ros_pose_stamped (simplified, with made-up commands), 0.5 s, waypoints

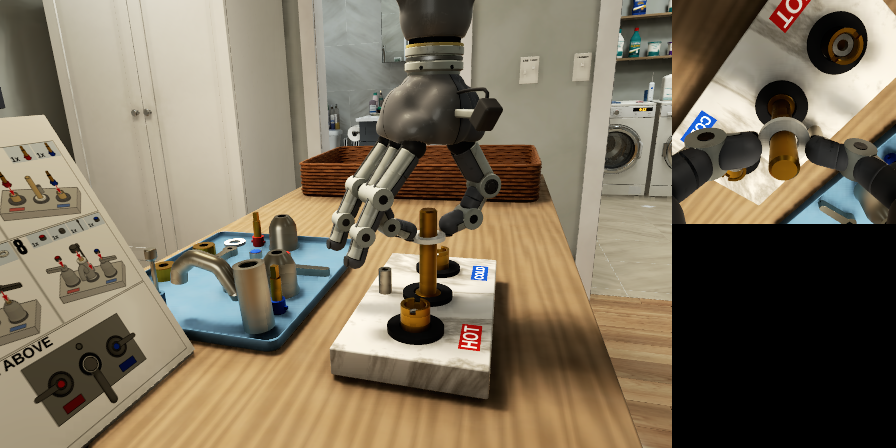R 460 31 951, 2 2 -100, 73 69 3, 30, tips 0 -28 158, 30 100 174, 0 26 160, -30 100 174. Base. Camera 327 537 1117, 43 -86 -28, -90 -43 -5
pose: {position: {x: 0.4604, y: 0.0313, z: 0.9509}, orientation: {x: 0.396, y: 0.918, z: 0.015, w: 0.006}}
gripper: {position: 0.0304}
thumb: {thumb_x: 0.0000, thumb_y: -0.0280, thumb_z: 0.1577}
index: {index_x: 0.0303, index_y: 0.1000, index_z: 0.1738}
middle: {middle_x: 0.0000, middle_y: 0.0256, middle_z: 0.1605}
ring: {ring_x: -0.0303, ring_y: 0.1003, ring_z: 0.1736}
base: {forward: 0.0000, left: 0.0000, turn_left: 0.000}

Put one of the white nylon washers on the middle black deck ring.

pose: {position: {x: 0.4601, y: 0.0310, z: 0.9020}, orientation: {x: 0.396, y: 0.918, z: 0.016, w: 0.009}}
gripper: {position: 0.0155}
thumb: {thumb_x: 0.0000, thumb_y: -0.0245, thumb_z: 0.1561}
index: {index_x: 0.0303, index_y: 0.1002, index_z: 0.1736}
middle: {middle_x: 0.0000, middle_y: 0.0213, middle_z: 0.1590}
ring: {ring_x: -0.0303, ring_y: 0.1008, ring_z: 0.1735}
base: {forward: 0.0001, left: 0.0000, turn_left: 0.000}
